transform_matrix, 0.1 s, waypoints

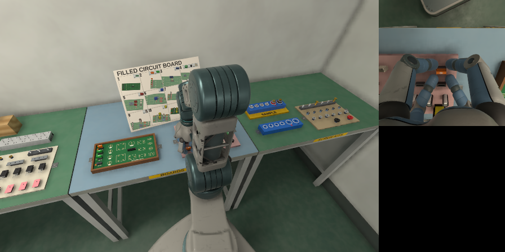R 407 -181 795, 0 0 -100, 92 38 0, 27, tips 0 -23 157, 23 0 158, 0 23 157, -23 0 158. Base. Head -37 45. Camera 5 114 1436, 56 -42 -71, -60 -80 0
matrix: -0.381 0.924 0.000 0.407 0.924 0.381 0.000 -0.181 0.000 0.000 -1.000 0.795; gripper: 0.027; thumb: 0.000 -0.023 0.157; index: 0.023 0.000 0.158; middle: 0.000 0.023 0.157; ring: -0.023 0.000 0.158
base: 0.000 0.000 0.000
head: -0.644 0.793

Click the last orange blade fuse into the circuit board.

matrix: -0.381 0.925 -0.003 0.407 0.925 0.381 -0.001 -0.181 0.000 -0.003 -1.000 0.796; gripper: 0.019; thumb: 0.000 -0.019 0.157; index: 0.017 0.000 0.158; middle: 0.000 0.019 0.157; ring: -0.018 0.000 0.158
head: -0.642 0.793
